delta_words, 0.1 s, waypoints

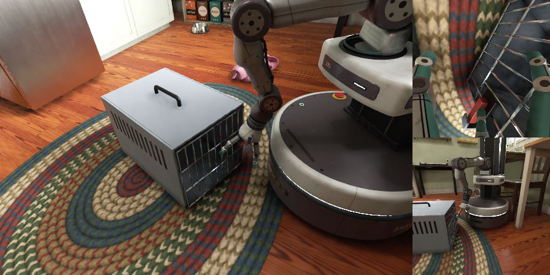R 70 600 609, -36 93 2, -66 -27 70, 119, tips 0 -69 123, 59 34 123, -62 36 122. Camera 775, -5 65 76, 100 8 0

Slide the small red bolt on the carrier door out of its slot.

R right 8 up 3 away 30 tipaway 2 cw 1 tipright 2 close 28t500500500m539477506
